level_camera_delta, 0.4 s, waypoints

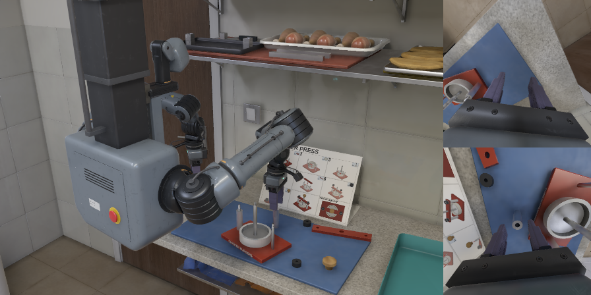R 177 839 1505, 0 100 0, -45 0 -89, 45. L -121 764 1593, 0 100 -1, -16 0 99, 50. Base. Camera 951, -1 38 93, 100 3 0

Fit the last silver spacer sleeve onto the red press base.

R499530500500500500466 L500500500 B500500500
